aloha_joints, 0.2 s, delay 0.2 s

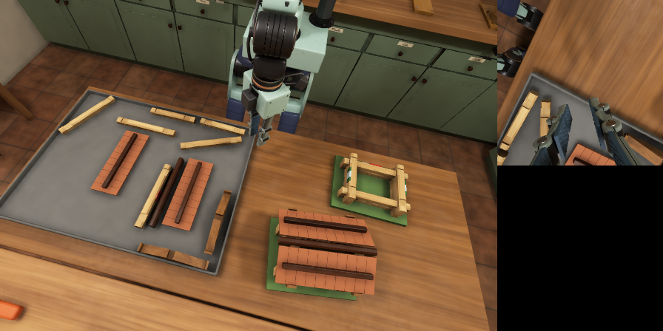R joints 0 19 4 120 -1 41 -130, 434 23 135, 0 0 -100, 72 70 0, 28. Torso joints 414. Base. Camera 840 53 671, -49 -5 -87, -23 97 8
[0.004, 0.332, 0.066, 2.099, -0.026, 0.709, -2.264, 0.21, 0.414, 0.000, 0.000, 0.000]

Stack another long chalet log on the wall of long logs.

[0.189, 0.368, -0.027, 2.118, 0.016, 0.655, -2.295, 0.20, 0.414, 0.000, 0.000, 0.000]
